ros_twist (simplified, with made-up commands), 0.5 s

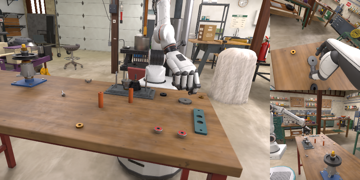R 463 298 46, -9 7 -99, 57 82 1, 32, tips 22 29 160, 22 103 161, 9 62 105, -14 57 94, -30 56 85. Base. Camera 1264 429 334, -84 -41 -35, -46 89 5

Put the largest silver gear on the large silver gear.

twist: {linear: {x: 0.019, y: 0.027, z: -0.078}, angular: {x: 0.00, y: 0.00, z: 0.00}}
gripper: {position: 0.032}
thumb: {thumb_x: 0.000, thumb_y: 0.000, thumb_z: 0.000}
index: {index_x: 0.000, index_y: 0.000, index_z: 0.000}
middle: {middle_x: 0.000, middle_y: 0.000, middle_z: 0.000}
ring: {ring_x: 0.000, ring_y: 0.000, ring_z: 0.000}
little: {little_x: 0.000, little_y: 0.000, little_z: 0.000}
cmd_vel: {linear: {x: 0.000, y: 0.000}, angular: {z: 0.000}}
